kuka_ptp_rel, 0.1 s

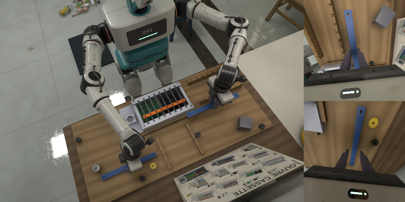R joints 103 17 -124 39 -76 87 -73, 638 -330 63, 0 -30 -96, 100 0 0, 44. L joints 95 28 -84 75 92 -99 -44, 550 165 101, 1 0 -100, 100 -2 1, 23. Torso joints 300. Base. Camera 842 -220 1006, -43 12 -89, 39 92 -7

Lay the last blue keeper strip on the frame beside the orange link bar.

R: PTP_REL {A1 -0.02, A2 -0.02, A3 0.00, A4 -0.05, A5 0.01, A6 0.01, A7 -0.03}
L: PTP_REL {A1 0.33, A2 -1.10, A3 0.78, A4 3.50, A5 0.88, A6 -0.65, A7 4.76}
L: GRIP(18.5)
